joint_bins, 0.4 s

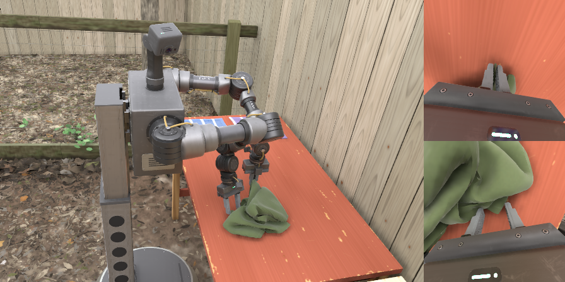R joints 92 -10 -133 117 -69 -13 100, 367 -127 25, 14 -31 -94, -90 -43 1, 46. L joints 92 -5 -118 84 -62 5 90, 491 -2 56, 0 1 -100, 100 1 0, 7. Torso joints 767. Base. Camera -55 -1252 1085, 22 82 -52, 97 -22 7

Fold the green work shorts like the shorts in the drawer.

125 129 126 126 129 126 126 107 128 128 128 127 128 128 128 16 128 128 128 128
